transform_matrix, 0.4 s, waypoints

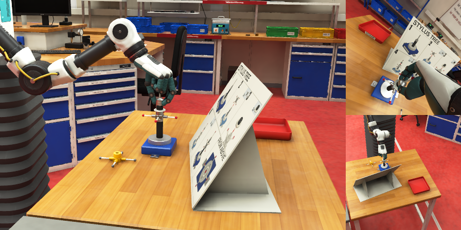R 599 -257 156, 0 1 -100, 97 -25 0, 14, tips 14 34 124, 23 62 124, 6 64 125, -11 43 56, -22 42 51. Base. Camera 619 -1398 437, 2 96 -28, 100 -1 2
matrix: 0.245 0.969 0.003 0.599 0.969 -0.245 0.006 -0.257 0.006 0.001 -1.000 0.156; gripper: 0.014; thumb: 0.014 0.034 0.124; index: 0.023 0.062 0.124; middle: 0.006 0.064 0.125; ring: -0.011 0.043 0.056; little: -0.022 0.042 0.051
base: 0.000 0.000 0.000

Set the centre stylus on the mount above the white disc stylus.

matrix: 0.912 0.410 -0.009 0.602 0.410 -0.912 0.006 -0.256 -0.006 -0.009 -1.000 0.155; gripper: 0.000; thumb: 0.016 0.052 0.118; index: 0.022 0.055 0.122; middle: 0.006 0.052 0.120
